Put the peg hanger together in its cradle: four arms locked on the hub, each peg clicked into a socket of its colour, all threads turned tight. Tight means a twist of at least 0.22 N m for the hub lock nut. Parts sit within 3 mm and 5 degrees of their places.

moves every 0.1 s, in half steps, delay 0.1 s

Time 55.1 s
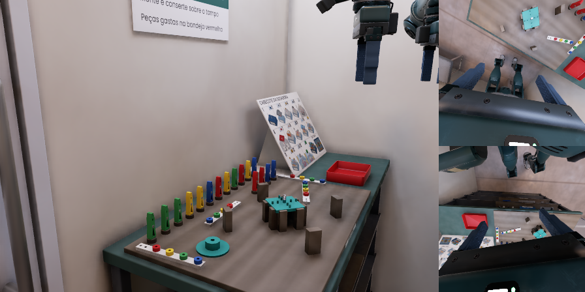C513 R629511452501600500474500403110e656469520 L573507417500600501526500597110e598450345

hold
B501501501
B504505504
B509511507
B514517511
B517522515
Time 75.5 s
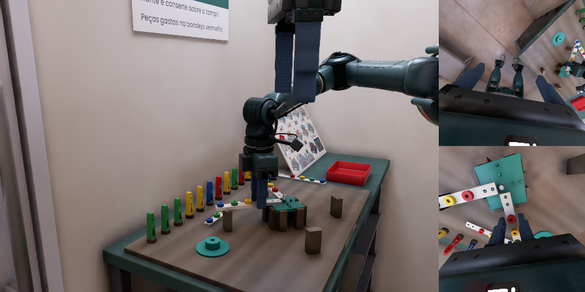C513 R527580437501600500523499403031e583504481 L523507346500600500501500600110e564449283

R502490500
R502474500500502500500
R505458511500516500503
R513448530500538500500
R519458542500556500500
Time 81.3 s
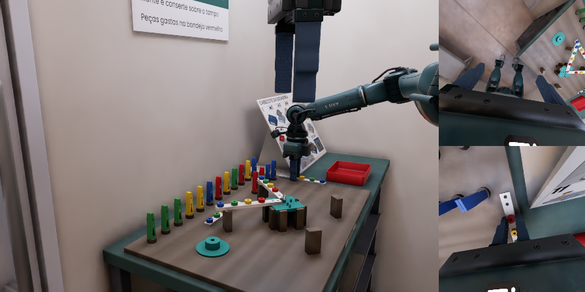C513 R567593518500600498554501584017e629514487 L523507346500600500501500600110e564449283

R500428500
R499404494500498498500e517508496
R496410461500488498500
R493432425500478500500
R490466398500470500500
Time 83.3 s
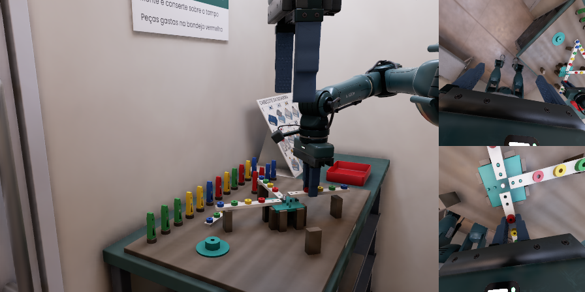C513 R559576443500600499477501597017e617510488 L523507346500600500501500600110e564449283

R500502502
R500504502
R500508500
R498510500
R498510500
R500508500
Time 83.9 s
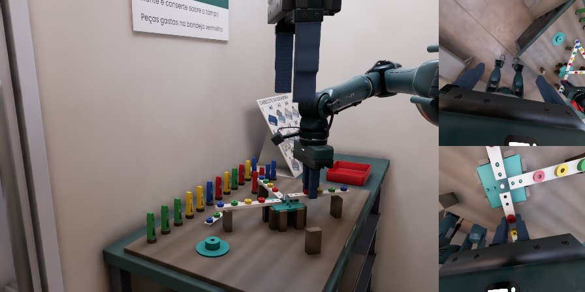C513 R559578444500600499477501597017e617510488 L523507346500600500501500600110e564449283

R500506500
R500506500
R500506500
hold
hold
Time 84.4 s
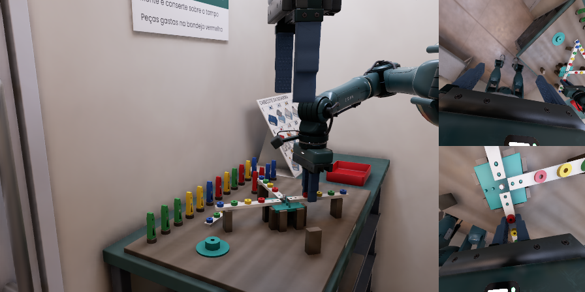C513 R559579444500600499477501597017e616510488 L523507346500600500501500600110e564449283

R500500500498500500514
hold
hold
hold
R500498500
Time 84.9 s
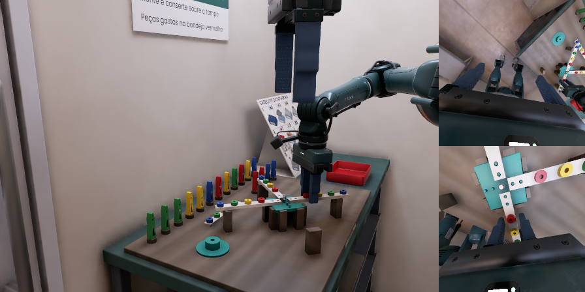C513 R559579444501600498477502597031e617510488 L523507346500600500501500600110e564449283

R500482500
R496466502502506500503
R481454506502528500500
R465452510500550500500
R454472513500562500500
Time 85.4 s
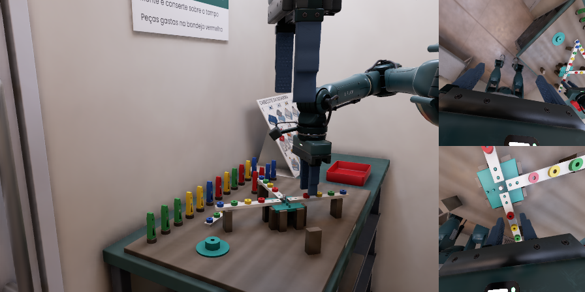C513 R557573444500600499486501599034e616509488 L523507346500600500501500600110e564449283

R450492514500568500500
R448504514500570500500
R448508514500570500500
R450508514500570500500
R450508514500570500500e461488491
